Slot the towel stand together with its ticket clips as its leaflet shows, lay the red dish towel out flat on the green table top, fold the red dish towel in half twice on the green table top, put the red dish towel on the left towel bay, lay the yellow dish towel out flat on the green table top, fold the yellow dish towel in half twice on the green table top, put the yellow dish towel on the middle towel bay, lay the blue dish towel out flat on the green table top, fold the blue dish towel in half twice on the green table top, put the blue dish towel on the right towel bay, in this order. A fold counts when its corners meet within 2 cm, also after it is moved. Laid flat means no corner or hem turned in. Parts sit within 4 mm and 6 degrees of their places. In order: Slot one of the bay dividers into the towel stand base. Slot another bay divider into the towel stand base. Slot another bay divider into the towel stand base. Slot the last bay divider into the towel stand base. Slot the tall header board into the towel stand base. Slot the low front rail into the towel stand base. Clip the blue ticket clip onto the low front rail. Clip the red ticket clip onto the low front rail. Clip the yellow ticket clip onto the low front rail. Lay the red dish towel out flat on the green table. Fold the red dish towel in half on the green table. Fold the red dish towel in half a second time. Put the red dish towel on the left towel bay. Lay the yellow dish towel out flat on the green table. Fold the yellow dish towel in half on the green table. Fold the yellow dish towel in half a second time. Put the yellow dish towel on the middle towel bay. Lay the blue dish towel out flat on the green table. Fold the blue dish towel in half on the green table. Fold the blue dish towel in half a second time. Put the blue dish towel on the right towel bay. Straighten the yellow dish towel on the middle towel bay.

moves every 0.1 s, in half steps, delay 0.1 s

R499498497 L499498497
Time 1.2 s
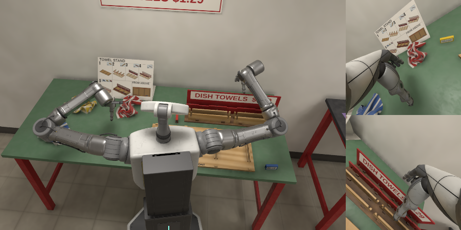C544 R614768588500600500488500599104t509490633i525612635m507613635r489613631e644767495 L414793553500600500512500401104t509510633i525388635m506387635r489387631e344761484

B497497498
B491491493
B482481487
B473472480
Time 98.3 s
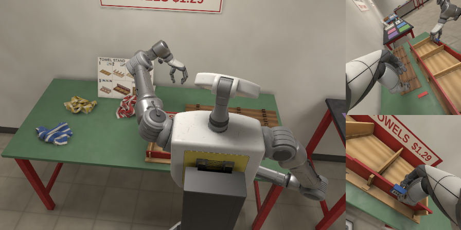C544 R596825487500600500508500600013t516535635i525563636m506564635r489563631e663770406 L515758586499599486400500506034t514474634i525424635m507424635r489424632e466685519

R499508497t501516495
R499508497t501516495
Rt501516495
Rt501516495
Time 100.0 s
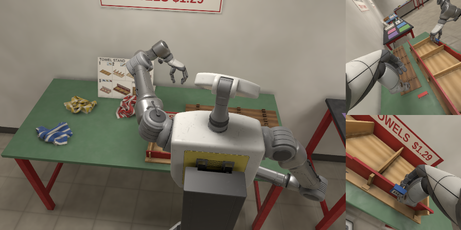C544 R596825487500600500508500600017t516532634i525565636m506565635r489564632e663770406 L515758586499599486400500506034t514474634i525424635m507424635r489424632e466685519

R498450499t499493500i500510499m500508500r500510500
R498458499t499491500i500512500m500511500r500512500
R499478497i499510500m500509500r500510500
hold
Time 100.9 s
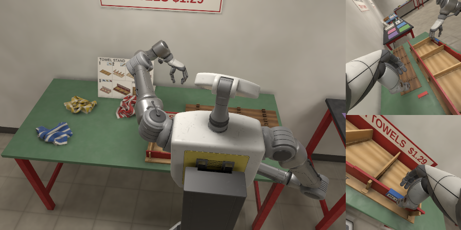C544 R596816488500600500508500600040t514523634i524579636m506578635r489579632e664769407 L515757585499599486400500506034t514474634i525424635m507424635r489424632e466685519

R529460519500498500500
R541444526
R553432533500498500500
R558428536500496500500e555438534
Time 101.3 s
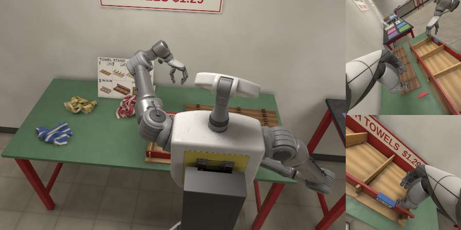C544 R603807493500600500507500600040t514523634i524579636m506578635r489579632e670763411 L515758586499599486400500506034t514474634i525424635m507424635r489424632e466685519

R562428536500496500500e558428531
R564430537500496500500e558422524
R569432537500496500500
R570434535500496500500
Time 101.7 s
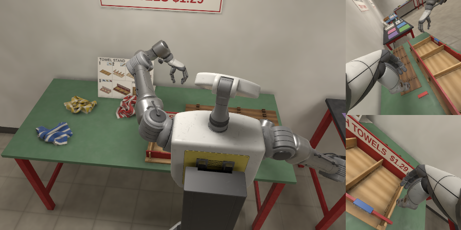C544 R615794500500600500504500600040t514523634i524579636m506578635r489579632e682749416 L515758586499599486400500506034t514474634i525424635m507424635r489424632e466685519

R570434535500494500500
R571434536503494499500
R571434536503496499500
R571436534500496500500
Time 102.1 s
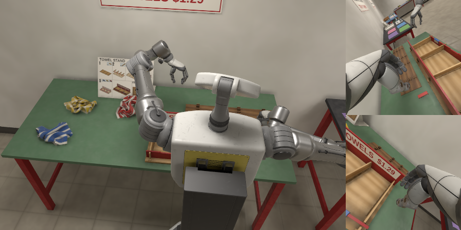C544 R633778510500600500500500600040t514523634i524579636m506578635r489579632e692729417 L515757586499599486400500506034t514474634i525424635m507424635r489424632e465685519

R570436535500494500500
R570436535501494498500
R569432533501496498500
R565430528500496500500
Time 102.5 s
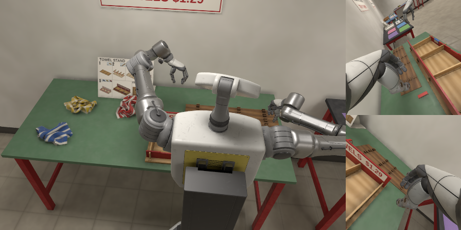C544 R648765518500600500496500600040t514523634i524579636m506578635r489579632e697711417 L515757586499599486400500506034t514474634i525424635m507424635r489424632e465685519

R557422521500494500500
R550416513501492498500
R544408507501492498500
R538406501500494500500
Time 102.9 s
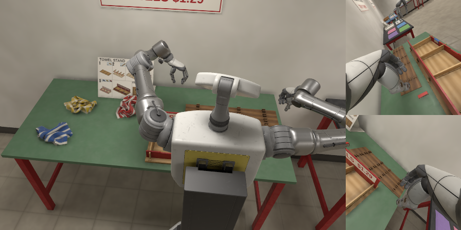C544 R660748523500600500491500600040t514523634i524579636m506578635r489579632e699693416 L515757586499599486400500506034t514474634i525424635m507424635r489424632e465685519

R535410499500494500500
R531422499500494500500
R522442499500496500500
R513462498500498500500
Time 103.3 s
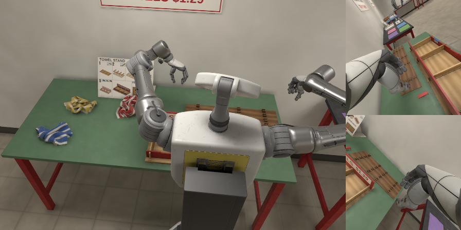C544 R668731524500600500486500599040t514523634i524579636m506578635r489579632e698680413 L515757585499599486400500506034t514474634i525424635m507424635r489424632e465685519

R505482499500498500500
hold
hold
hold
hold
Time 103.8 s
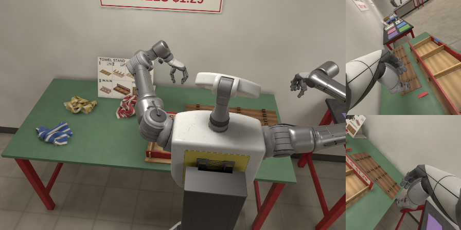C544 R669728524500600500485500599040t514523634i524579636m506578635r489579632e697677413 L515757586499599486400500506034t514474634i525424635m507424635r489424632e465685519

hold
R497498494
hold
hold
hold
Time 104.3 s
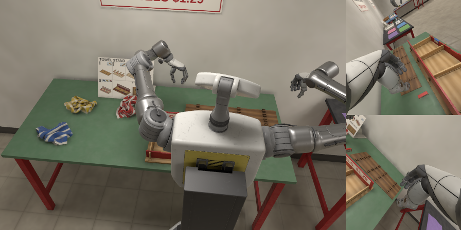C544 R669728523500600500485500599040t514523634i524579636m506578635r489579632e697677412 L515757585499599486400500506034t514474634i525424635m507424635r489424632e465685519

R497500498 L498500496
R497506498e501516510 L498506496e508520502
R498514496e500524507 L498516496e508528502
R498524496e500536507 L498524496e508538502
R499532497e502546508 L498532496e508544502
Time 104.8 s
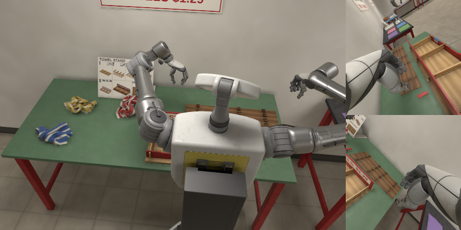C544 R669729524500600500485500599040t514523634i524579636m506578635r489579632e697678412 L515759585499599486400500506034t514474634i525424635m507424635r489424632e465687519

R499538497e502550508 L498540496e508550502
R498546496e502554508 L498548496e510556503
R498546496e502556508 L498548496e510558503
R497538498e502550508 L498538496e508552502
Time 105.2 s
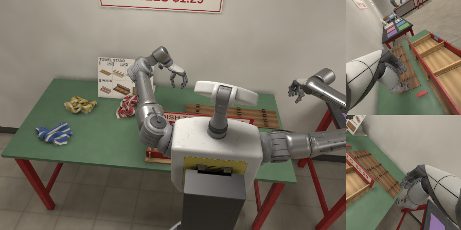C544 R669739523500600500485500599040t514523634i524579636m506578635r489579632e697686412 L515769585499599486400500506034t514474634i525424635m507424635r489424632e466695519

R497536498e502548508 L498536496e508548502
R498534496e502548508 L496534495e508546502
R498530496e500544507 L498530496e508544502
R498536496e500550507 L498536496e508550502
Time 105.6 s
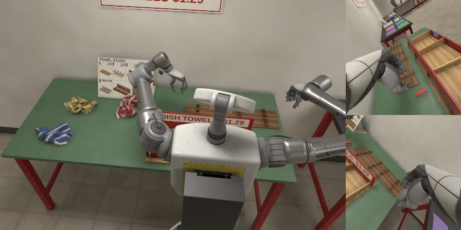C544 R669747524500600500485500599040t514523634i524579636m506578635r489579632e697695412 L515777585499599486400500506034t514474634i525424635m507424635r489424632e466704519

R498542496e502556508 L498542496e508554502
R497536498e502550508 L498538496e508548502
R497532498e502546508 L498534496e508546502
R498532496e500544507 L498532496e508544502
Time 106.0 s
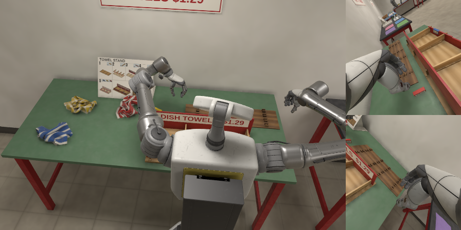C544 R669756524500600500485500599040t514523634i524579636m506578635r489579632e697703412 L515786585499599486400500506034t514474634i525424635m507424635r489424632e466712519

R498536496e500548507 L498536496e508548502
R498540496e502554508 L498540496e507554500
R499536497e502550508 L498536496e508550502
R498530499e502544508 L498530496e508542502
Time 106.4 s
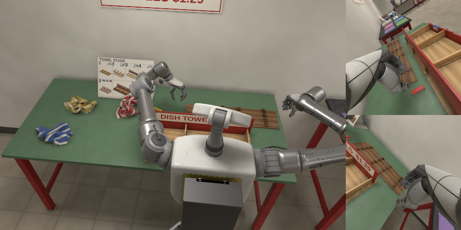C544 R669764523500600500485500599040t514523634i524579636m506578635r489579632e697712412 L515794585499599486400500506034t514474634i525424635m507424635r489424632e466721519

R498528496e500542507 L498528496e508540502
R498534496e500548507 L498534496e508546502
R498542496e502556508 L498542496e508556502
R498536499e502550508 L498538496e508550502
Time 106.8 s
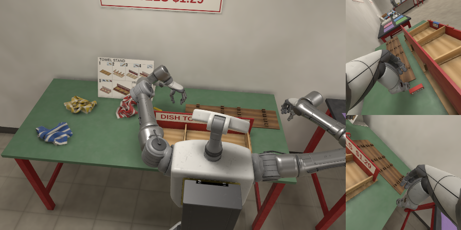C544 R669772523500600500485500599040t514523634i524579636m506578635r489579632e697719412 L515801585499599486400500506034t514474634i525424635m507424635r489424632e466728519

R498534499e500546507 L498536496e508546502
R498538496e500550507 L498538496e508550502
R498542496e501556505 L498544496e508556502
R498542496e502556508 L498544496e508556502
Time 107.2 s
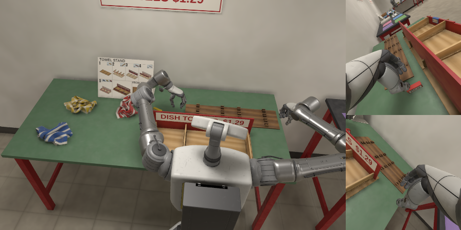C544 R669780523500600500485500599040t514523634i524579636m506578635r489579632e697728412 L515810585499599486400500506034t514474634i525424635m507424635r489424632e466737519

R498538499e502550508 L498540496e508550502
R498534499e500546507 L498534496e508546502
R498534496e500550507 L499534497e508548502
R498530496e501550505 L497530498e506546501
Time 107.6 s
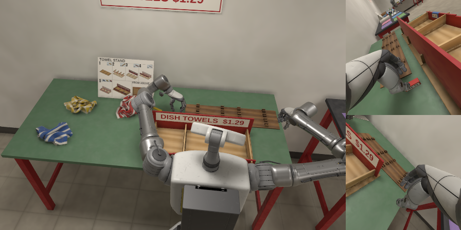C544 R669789524500600500485500599040t514523634i524579636m506578635r489579632e697737413 L515819585499599486400500506034t514474634i525424635m507424635r489424632e466746519

R499524497e500540507 L498524496e506538501
R499514497e500528507 L498514496e505528503
R498504496 L498506496
hold
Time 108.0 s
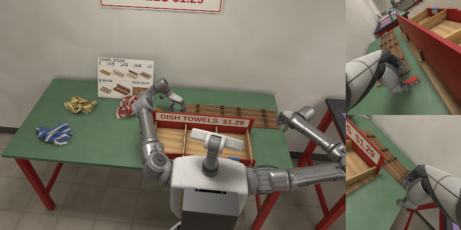C544 R669795523500600500485500599040t514523634i524579636m506578635r489579632e697744412 L515825585499599486400500506034t514474634i525424635m507424635r489424632e465752519

hold
hold
L499504497
L499508497
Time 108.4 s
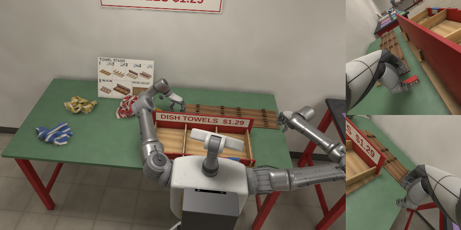C544 R669795523500600500485500599040t514523634i524579636m506578635r489579632e697744412 L515825585499599486400500506034t514474634i525424635m507424635r489424632e465752519

L499512497
L497516498e505532503
L497522498
L497526498
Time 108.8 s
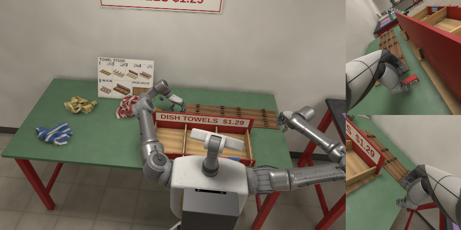C544 R669795523500600500485500599040t514523634i524579636m506578635r489579632e697744412 L515828586499599486400500506034t514474634i525424635m507424635r489424632e466755519

L499524497
L499524497
L499522497
L499520497
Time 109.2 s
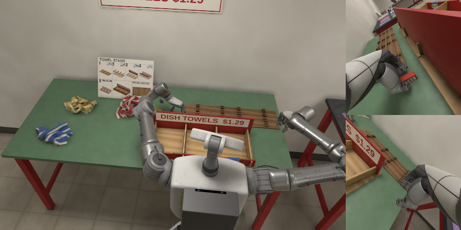C544 R669795523500600500485500599040t514523634i524579636m506578635r489579632e697744412 L515834586499599486400500506034t514474634i525424635m507424635r489424632e467760519

L498514496
L498508496
L498502496
hold
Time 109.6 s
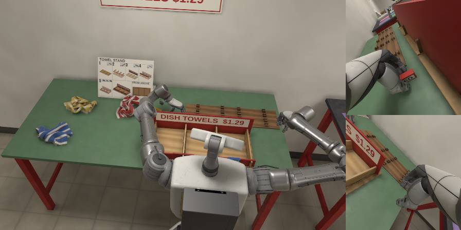C544 R669795523500600500485500599040t514523634i524579636m506578635r489579632e697744412 L515837586499599486400500506034t514474634i525424635m507424635r489424632e467763519

L498498496500498500500
hold
hold
Lt500497500i500501500m500501500r500503500
Lt501494500i500505500m500505500r500506500
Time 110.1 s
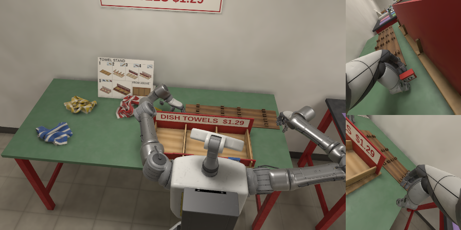C544 R669795523500600500485500599040t514523634i524579636m506578635r489579632e697744412 L515837586499599486400500505034t514474634i525424635m507424635r489424632e467763519

hold
Lt501495500i500505500m500505500r500506500
Lt501496500i500505500m500505500r500506500
Li500505500m500505500r500506500
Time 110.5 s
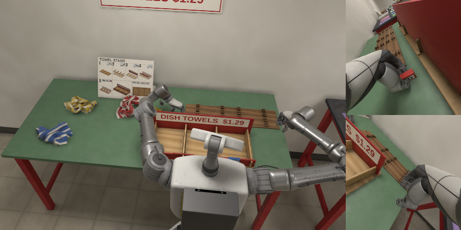C544 R669795523500600500485500599040t514523634i524579636m506578635r489579632e697744412 L515837586499599486400500505022t515468634i525430635m507430635r489431632e467763519

Lt501496500i500505500m500505500r500506500
Lt501496500i500505500m500505500r500506500
Lt500501500i500505500m500505500r500506499
Lt500501500i500500499m500505500r500501499
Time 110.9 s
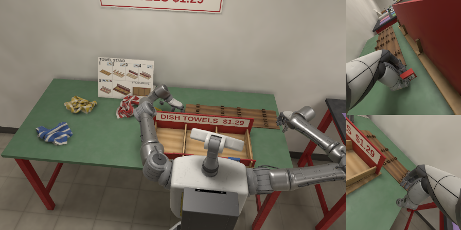C544 R669795523500600500485500599040t514523634i524579636m506578635r489579632e697744412 L515837586499599486400500505014t516466635i525435636m507435635r489437632e467763519

Lt501493498i500503499m500500499r500502499
Lt502485496i499504498m500500499
Lt502481495i499508498m500501499
Lt502484495m500503498r500503499
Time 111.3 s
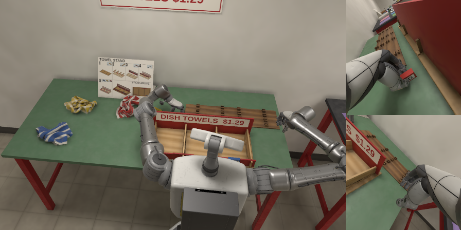C544 R669795523500600500485500599040t514523634i524579636m506578635r489579632e697744412 L515837586499599486400500505014t516466634i525435635m507436635r489438631e467763519

Lt501486495
Lt501486496i499509497
Lt501486496
Lt501486496
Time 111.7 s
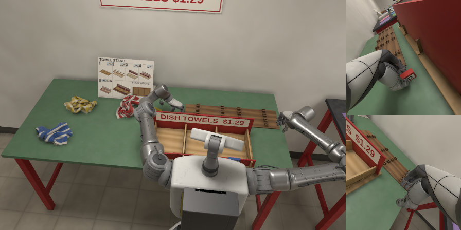C544 R669795523500600500485500599040t514523634i524579636m506578635r489579632e697744412 L515837586499599486400500505012t516465634i525435635m507436635r489438631e467763519

R498494499 L499494497t501485495m500503499
R498486499e502498508 L499486497t501485495e509498501
R498476496e501486505 L498476496t501485495e509488501
R498466496e501478505 L498468496t501486496e509480501
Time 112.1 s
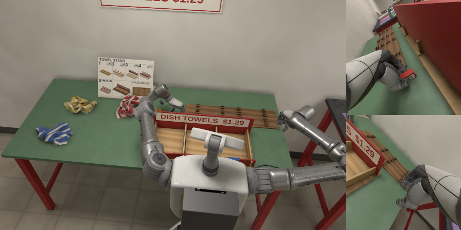C544 R669793524500600500485500599040t514523634i524579636m506578635r489579632e697743413 L516835586499599486400500505012t516465634i525436635m507436635r489438631e467762519

R498460496e500474507 L498460496t501486496e509474501
R498452499e500470507 L498452496t501486496e506466501
R498450499e500470507 L498450496t501485496m499502499e506464501
R498458496e502474508 L498460496t501485495e508472502
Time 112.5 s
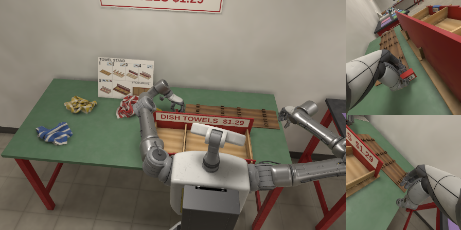C544 R669784524500600500485500599040t514523634i524579636m506578635r489579632e697735412 L515826586499599486400500505013t516465634i525436635m507436635r489438631e467754519

R498460496e503472506 L498460496t501485495e509472501
R499456497e502466508 L498456496t501485495e509468501
R498450499e502464508 L498450496t501486496e509464501
R498452496e502464508 L498452496t501486496e509464501
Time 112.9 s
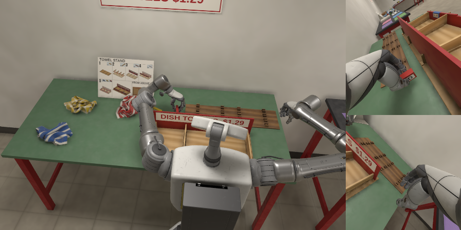C544 R669775523500600500485500599040t514523634i524579636m506578635r489579632e697726412 L515817586499599486400500505012t516465634i525436635m506436635r489438631e467744519

R498454496e500464507 L498454496t501486496e509466501
R498456496e500468507 L499458495t501486496e509470501
R497454498e502470508 L498458496t501486496m500502500e509468501
R497454498e502468508 L498454496t501486496e509466501
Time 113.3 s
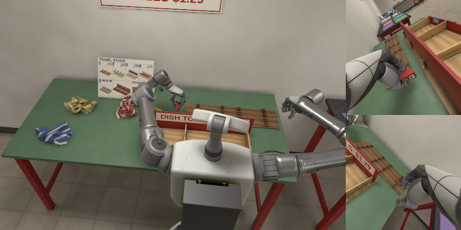C544 R669767523500600500485500599040t514523634i524579636m506578635r489579632e697717412 L515809586499599486400500505013t516465634i525436635m506436635r489438631e467735519

R499452497e502466508 L498452496t501486496e509466501
R499452497e502464508 L498452496t501486496e509466501
R498452496e502464508 L498452496t501486496e509466501
R498452496e502464508 L499454495t501486496r500504498e509464501
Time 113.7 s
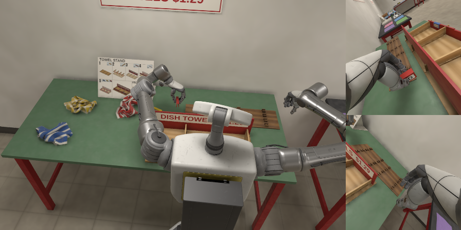C544 R669756524500600500485500599040t514523634i524579636m506578635r489579632e697707412 L515797586499599486400500505013t516465634i525436635m506436635r489438631e467725519

R498454496e502466508 L498454496t501486496i498509497e509466501
R497454498e502466508 L498454496t501486496e511466501
R497452498e502466508 L498454496t501485496r500502499e511466501
R498450496e502466508 L498452496t501485496e509464501
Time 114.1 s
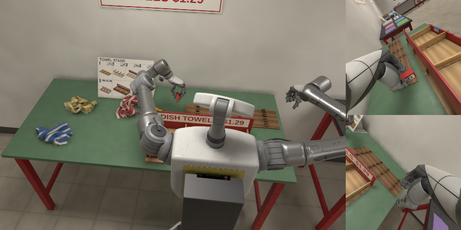C544 R669746524500600500485500599040t514523634i524579636m506578635r489579632e697697412 L515788586499599486400500505013t516465634i524436635m506437635r489439631e467715519

R498452496e502466508 L498452496t501485496e509466501
R498454496e502466508 L497452494t501486496e509466501
R499452497e502464508 L497452494t501486496e509464501
R498452496e502464508 L498452496t501486496e511466501
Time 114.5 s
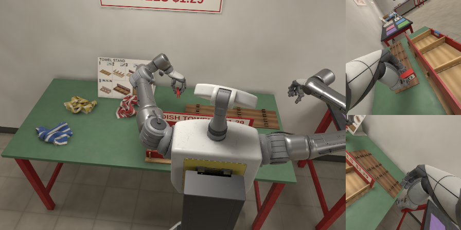C544 R669736523500600500485500599040t514523634i524579636m506578635r489579632e697687412 L515778586499599486400500505012t516465634i524436635m506436635r489439631e467705519

R497454498e502466508 L498456496t501486496e512468502
R498464496e502470508 L498464496t501486496e513474501
R498472496e502478508 L498472496t501486496e512482502
R498482496e502492508 L498482496t501486496e511494501
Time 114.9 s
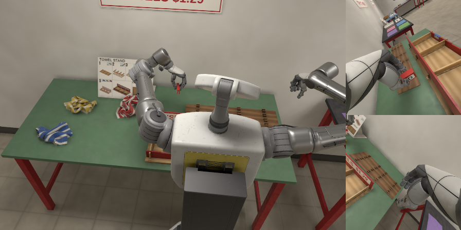C544 R669728523500600500485500599040t514523634i524579636m506578635r489579632e697678412 L515770586499599486400500505012t516465634i524436635m506436635r489439631e467696519

R497488498e502504508 L496490495t500486496
Lt500486496
R498496496 Lt500486496
Lt500486496
L499496495t500486496
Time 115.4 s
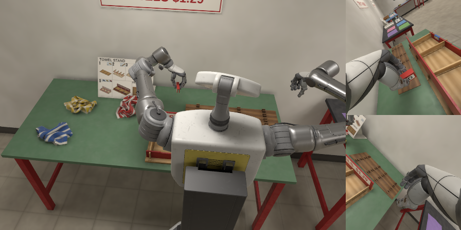C544 R669726524500600500485500599040t514523634i524579636m506578635r489579632e697675412 L515768586499599486400500505012t516465634i524436635m506436635r489439631e467694519

Lt500486496
L494498490500498500500t500486496
L492502482500494500500t500486496
L488506468500486500500t500486496
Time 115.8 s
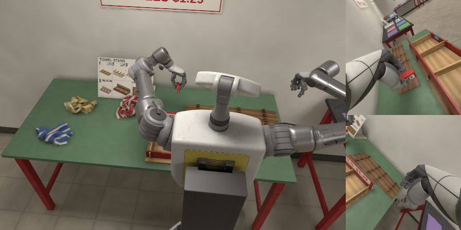C544 R669726523500600500485500599040t514523634i524579636m506578635r489579632e697675412 L515768585499599486400500505013t516465634i524436635m506436635r489439631e466693519

L484508456500480500500t500486496
L481508445501476498500t500486496
R498496496 L477512439501472498500t500486496
L477512436501472498500t500486496
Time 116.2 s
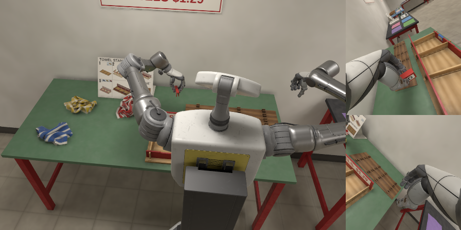C544 R669726523500600500485500599040t514523634i524579636m506578635r489579632e697675412 L513771577501599486400500491012t516465634i524436635m506436635r489439631e453685515

L479512435498472499500t500486496
L481512436498472499500t500486496
L480514438500472500500t500486496
L478514437500472500500t500486496
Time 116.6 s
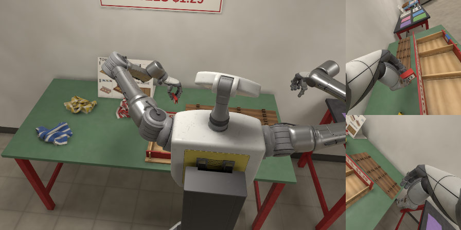C544 R669726523500600500485500599040t514523634i524579636m506578635r489579632e697675412 L509774564504599487405500470012t516465634i524436635m506436635r489439631e438678507

L478514437498472499500t499486496
L478514437499472497500t499486496
L480516438498472499500t499486495
L482518439500472500500t499486495
